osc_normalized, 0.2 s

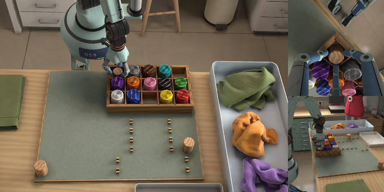R 258 110 904, 0 0 -100, -23 97 0, 46, tips 0 -32 146, 26 15 146, -27 15 146. Base. Camera 1337 86 2206, -58 8 -81, 7 100 5

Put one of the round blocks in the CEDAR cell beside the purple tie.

[-0.002, -0.005, 0.113, 0.000, 0.000, 0.000, 0.34, 0.000, 0.003, 0.008, 0.000, 0.000, 0.000, 0.000, 0.000, 0.000, 0.000, 0.000, 0.000]
